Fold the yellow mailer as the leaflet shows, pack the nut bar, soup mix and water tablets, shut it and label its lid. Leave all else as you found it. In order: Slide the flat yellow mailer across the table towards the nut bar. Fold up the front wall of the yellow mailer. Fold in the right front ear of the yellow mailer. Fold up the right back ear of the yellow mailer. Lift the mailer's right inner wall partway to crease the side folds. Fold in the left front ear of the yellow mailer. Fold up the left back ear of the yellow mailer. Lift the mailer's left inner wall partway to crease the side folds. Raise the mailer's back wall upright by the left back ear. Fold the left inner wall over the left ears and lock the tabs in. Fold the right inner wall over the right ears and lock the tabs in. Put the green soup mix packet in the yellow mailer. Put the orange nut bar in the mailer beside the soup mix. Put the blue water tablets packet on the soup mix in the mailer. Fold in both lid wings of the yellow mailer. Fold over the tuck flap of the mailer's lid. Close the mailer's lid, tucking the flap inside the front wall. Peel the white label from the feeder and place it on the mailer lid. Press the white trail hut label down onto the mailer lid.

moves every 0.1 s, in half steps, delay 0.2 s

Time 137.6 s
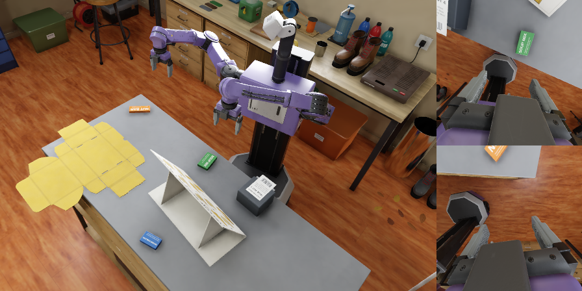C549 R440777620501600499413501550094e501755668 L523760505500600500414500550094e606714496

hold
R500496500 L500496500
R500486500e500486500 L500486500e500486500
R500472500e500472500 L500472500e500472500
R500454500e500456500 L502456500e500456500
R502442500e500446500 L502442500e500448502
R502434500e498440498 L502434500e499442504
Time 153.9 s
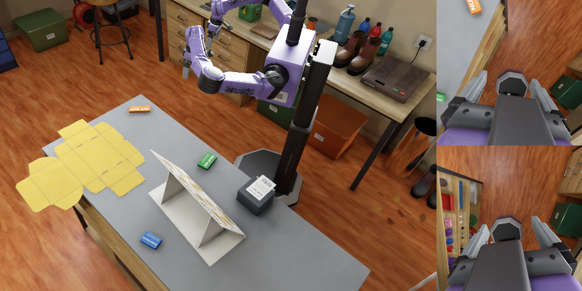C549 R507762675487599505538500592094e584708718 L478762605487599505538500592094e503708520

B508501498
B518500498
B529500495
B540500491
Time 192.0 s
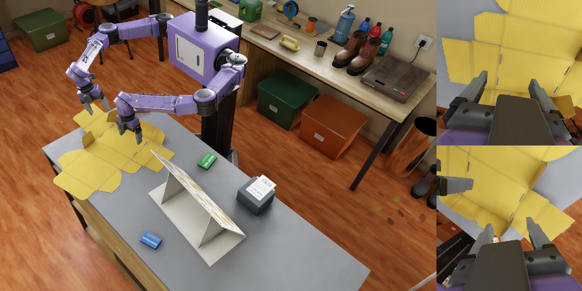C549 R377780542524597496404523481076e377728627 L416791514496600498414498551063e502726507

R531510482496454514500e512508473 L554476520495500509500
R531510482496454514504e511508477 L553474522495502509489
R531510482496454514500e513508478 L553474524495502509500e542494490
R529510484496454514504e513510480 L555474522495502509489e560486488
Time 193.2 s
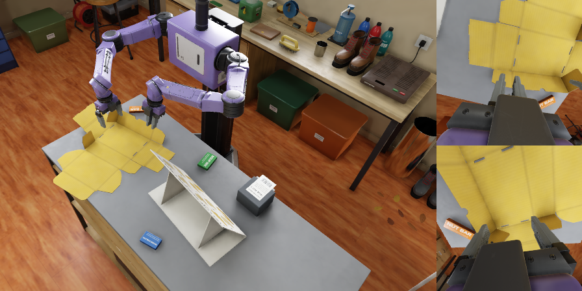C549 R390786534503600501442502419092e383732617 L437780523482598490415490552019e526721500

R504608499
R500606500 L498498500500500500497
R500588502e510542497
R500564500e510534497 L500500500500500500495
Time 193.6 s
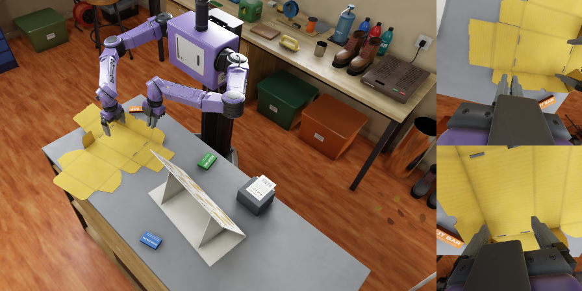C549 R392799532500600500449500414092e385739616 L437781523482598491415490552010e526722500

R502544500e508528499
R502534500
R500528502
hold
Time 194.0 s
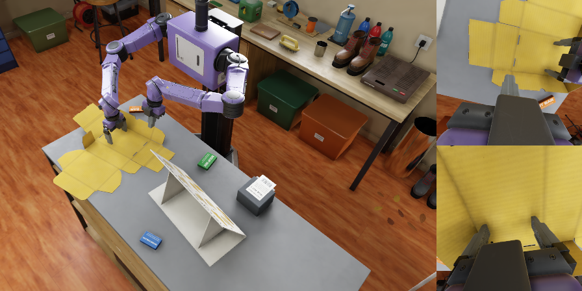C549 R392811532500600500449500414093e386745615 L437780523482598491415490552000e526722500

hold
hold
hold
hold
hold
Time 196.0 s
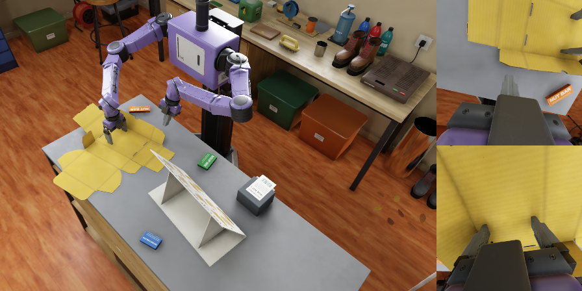C549 R392811532500600500449500414092e387745615 L454795540473595487418484555000e536729500

L474560456497502508500
L468530445497502508500
L464500438497502508500e512502502
L463476436497502510500e516498502
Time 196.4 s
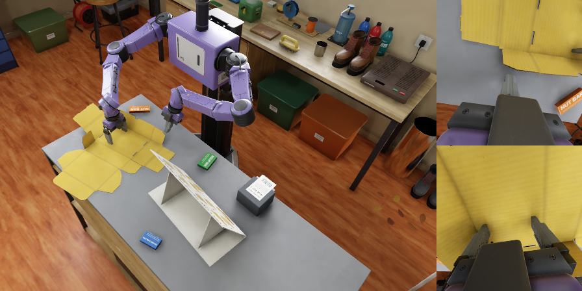C549 R392811532500600500449500414092e387745615 L452804536469594485419482556000e537733500

L459468435494502511500
L451468445494502511500
L440468455494502513500
L429474472494502513500
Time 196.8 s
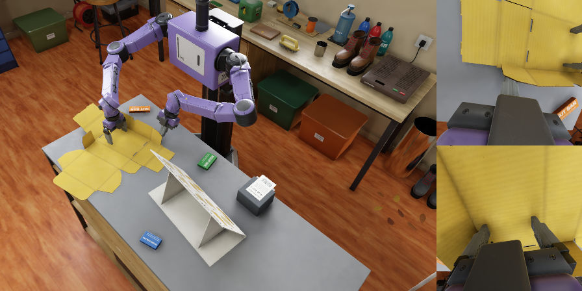C549 R392811532500600500449500414092e387745615 L446801527464592483421479557000e540733500

L423482491494504513500
L422494509494504513500
L424502523494504513500e437518503
L434512539494502513500
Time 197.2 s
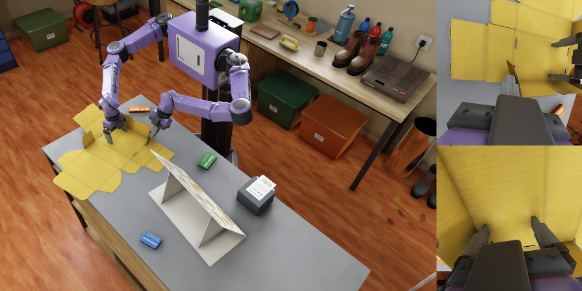C549 R392811532500600500449500414092e387745615 L435797523457588481423476559000e535732500

L444518551494502513500
L459526561494502513500
L473530561494502511500
L486526544497502508500
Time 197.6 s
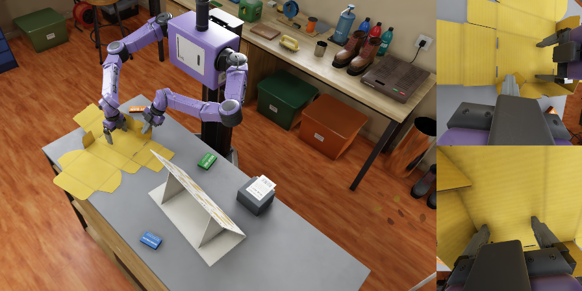C549 R392811532500600500449500414092e387745615 L425798529451584478426472561000e525735501

L495512521
L505484493
L517454478e536478491
L532428474e552468489
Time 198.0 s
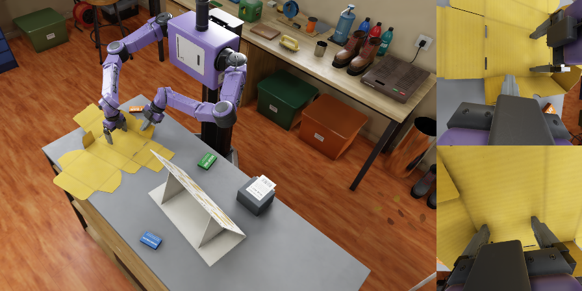C549 R392811532500600500449500414092e387745615 L423801537447581477428471562000e519738502

L540418475502500498513e558458490
L532432462505500493500e547460495
L512454441508498483520
L488484413514496472500
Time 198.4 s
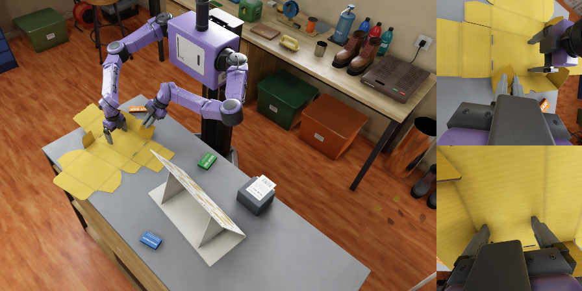C549 R392811532500600500449500414092e387745615 L429788533447582477428470562013e528732500

L471502395519494464520
L462514383522494461500e453490501
L461516379524494461521
L461518379524494461500
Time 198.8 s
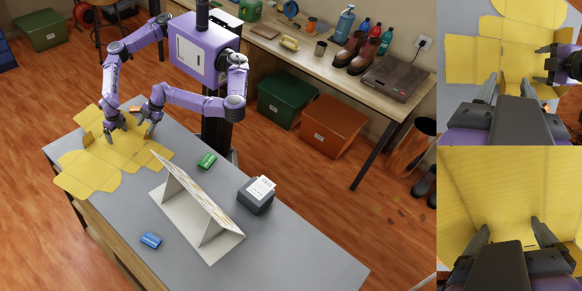C549 R392811532500600500449500414092e387745615 L427786520460590483422477559053e528728500

L460518381522494461520e408502519
L462522385522494461500e391508529
L464528396520494462500e387516540
L475550422514494474500e406524537
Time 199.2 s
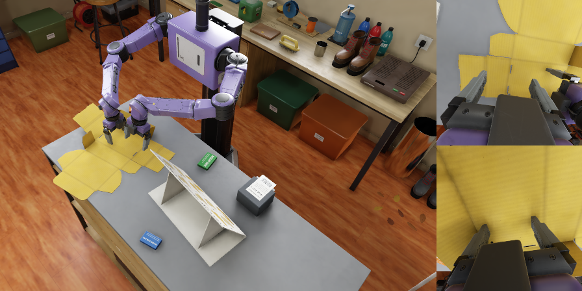C549 R392811532500600500449500414092e387745615 L421789501482598494417488554094e516727502

L483572449e441536528
L492592475e473544516
L496598487e484546512
L497576493
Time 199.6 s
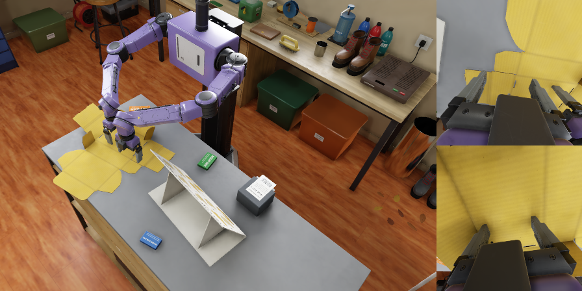C549 R392811532500600500449500414092e387746615 L417798489497600502414496551094e499733508

L497544495500500500500
hold
L499508496
hold
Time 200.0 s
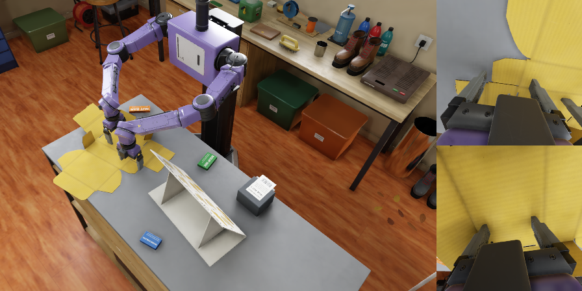C549 R392811532500600500449500414092e387745615 L417807488497600502414496551094e498737510

hold
hold
hold
L498506498
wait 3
L494520497
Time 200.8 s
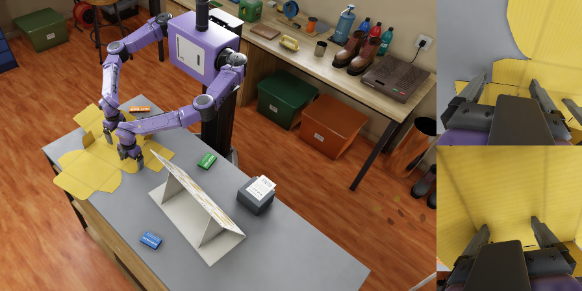C549 R392811532500600500449500414092e387745615 L418808488497600502414496551094e498737509

L494532499
L490534503
L485520504
L483510504
L481506505502500502500
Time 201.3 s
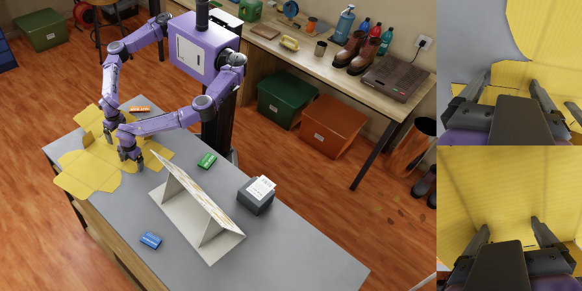C549 R392811532500600500449500414092e387745615 L417811489497600502414496551094e497739510

L483502506
L488496502503500505500
L490488501503500507500
L490478503505500509500
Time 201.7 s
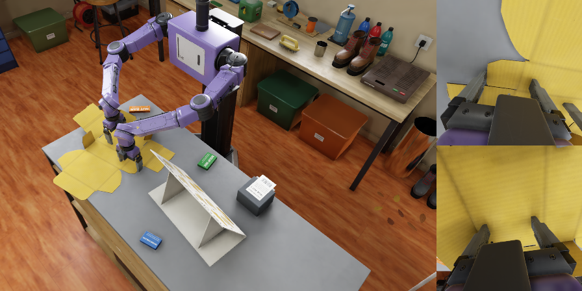C549 R392811532500600500449500414092e387745615 L416811489497600502414497551094e495739511

L488472502505502509500
L485470504507502509500e513494492
L483470506507500509500e515494492
L483472504507500509500e511496494
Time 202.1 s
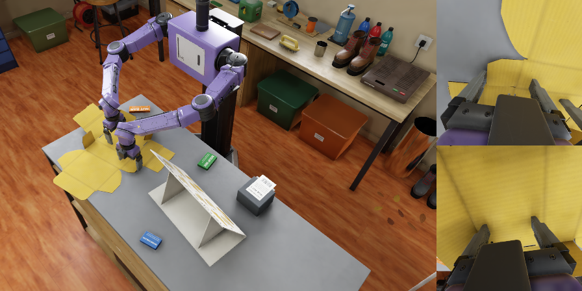C549 R392811532500600500449500414092e387745615 L415808490494600503414493551094e498737510

L494486499
L505504493
L512534488
L512552488
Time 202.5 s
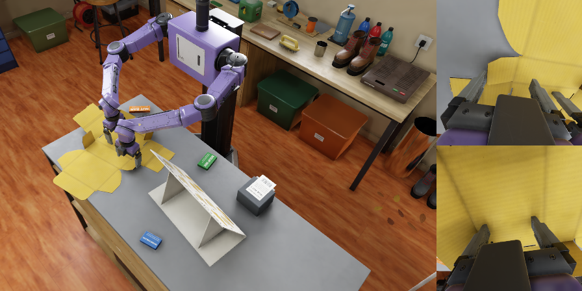C549 R392811532500600500449500414092e387745615 L414803490490599506414489550094e499736509

L501546494
L490522501503500505500
L485488504508500515500
L485462504515500524500e543502482
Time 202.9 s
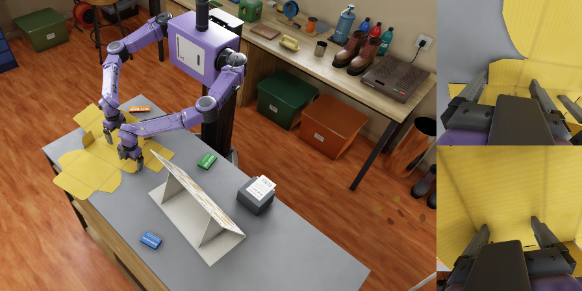C549 R392811532500600500449500414092e387745615 L416809489489599506415487551094e501738508

L483444506521500535500
L478436509525500540500
L470438514525500540500
L463444519525500538497
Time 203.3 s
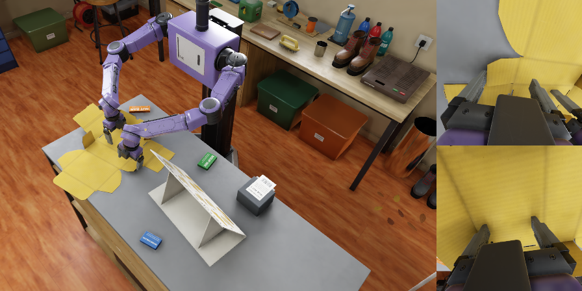C549 R392811532500600500449500414092e387745615 L415805490479597512417475549094e506739506

L454456522519500533500
L448470525516500527466
L444494526512500518500e480522511
L446520527507500509470
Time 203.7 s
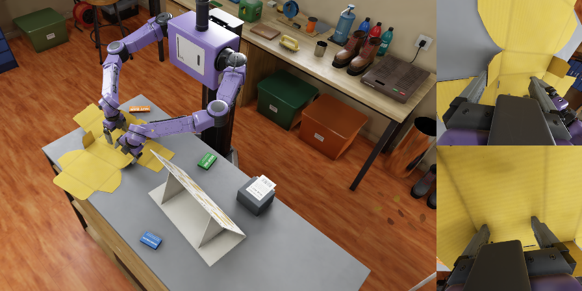C549 R392811532500600500449500414092e387745615 L410795493459588524425452545091e512739504

L454546522
L463560517500500500497
L470568514500500500500
L474568512
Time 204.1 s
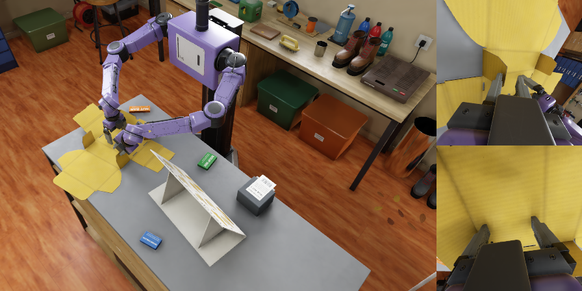C549 R392811532500600500449500414092e387745615 L402796497452583529429444542031e508743506

L481550507
L490524501
L499482494
L508446489e518480486
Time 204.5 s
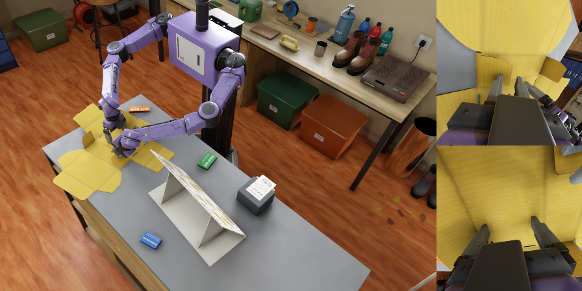C549 R392811532500600500449500414092e387745615 L398806500452583529429444542028e502747509

L514420486
L526416488499500496523
L557430484492500487500
L590454481486500474529e563450471
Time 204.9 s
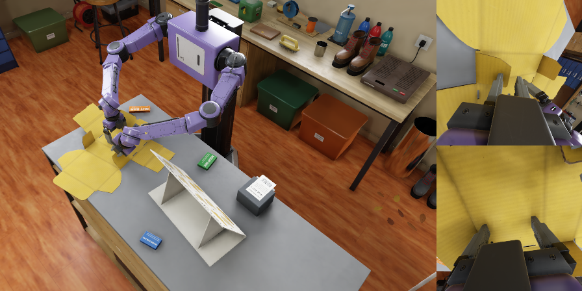C549 R392811532500600500449500414092e387745615 L399799499452583528429444542028e505744508

L617470476482500467500e575454472
L629480476481500463521e574454476
L630486478479500461500e571456484
L628498484479500461500e566460487
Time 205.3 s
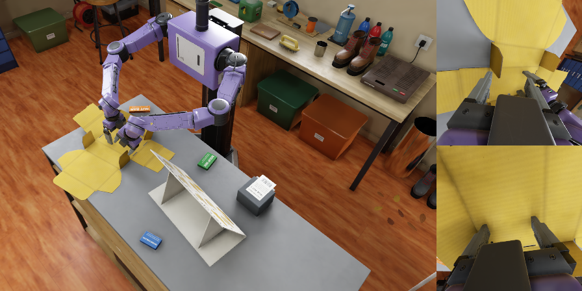C549 R392811532500600500449500414092e387745615 L411789497460589522423455546072e514736503

L614522494481500463500e556474492
Re499518506 L602552509484500467500e549494495
L590578521486502470500e541508498
Re501506504 L579592526488502474500e529516498
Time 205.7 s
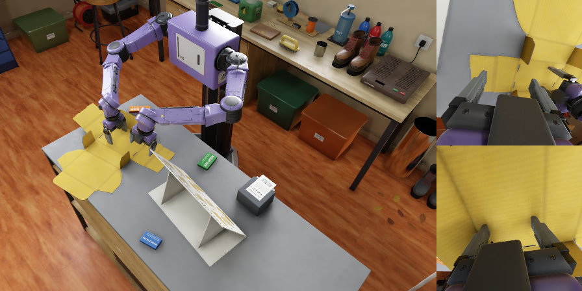C549 R392811532500600500449500414092e387745615 L432787495479597511416477549093e526729500

L557596522491500480500e518522501
L533588513494500487500e502528502
L514566504
L502538500
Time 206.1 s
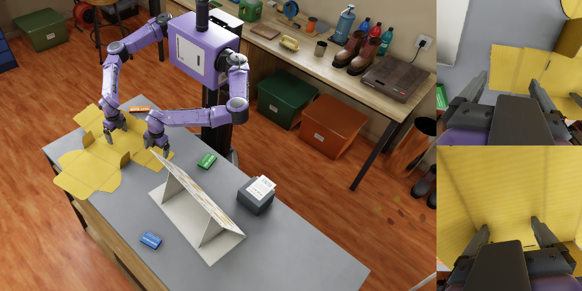C549 R392811532500600500449500414092e387745615 L447802499495600502414494551093e532733500

hold
hold
hold
L496518497
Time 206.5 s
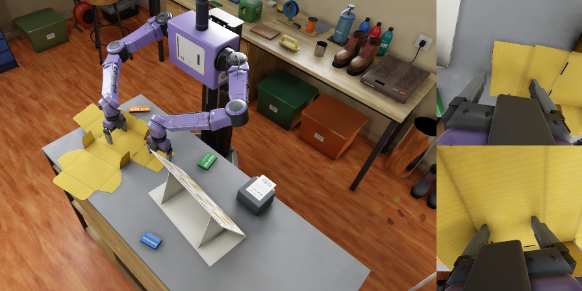C549 R392811532500600500449500414092e387745615 L448808500497600502414496551093e531734500

L496530499502498500500
L492532503
L487520504
L483508506
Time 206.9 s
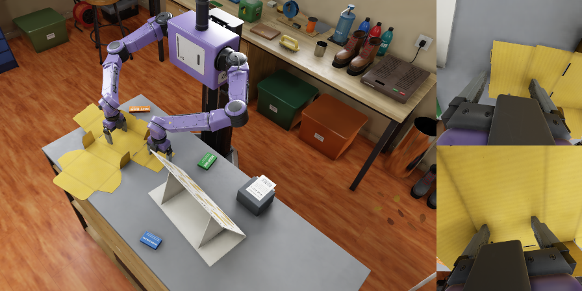C549 R392811532500600500449500414092e387745615 L448811500497600502414496551093e531735500

L481506507
L481502505
L486496502503502505500
L488486502503502507500
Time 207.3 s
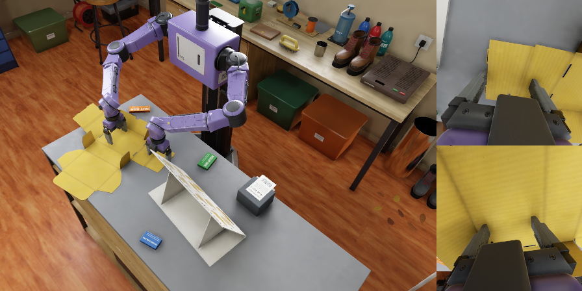C549 R392811532500600500449500414092e387745615 L447811501498600501414497550094e529735501

L486478502505500509500
L483468504506500511500
L481464505506500511500
L479460507508500513500e518492499
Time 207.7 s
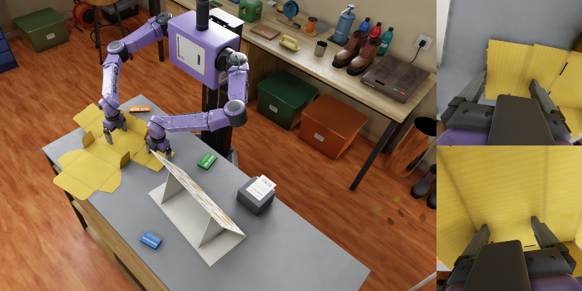C549 R392811532500600500449500414092e387745615 L447809501495600503414494550094e530734500

L474460510508500513500e510498499
L472464510508502513500
L472468510506502511500
L488484502503502507500
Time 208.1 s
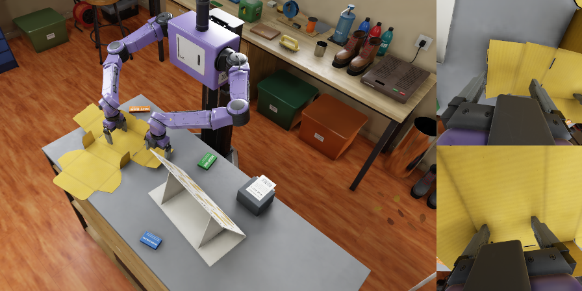C549 R392811532500600500449500414092e387745615 L445802502490599506414488550094e533733500

L503502494500500500500
L516530486498500498500
L521550483
L516562484
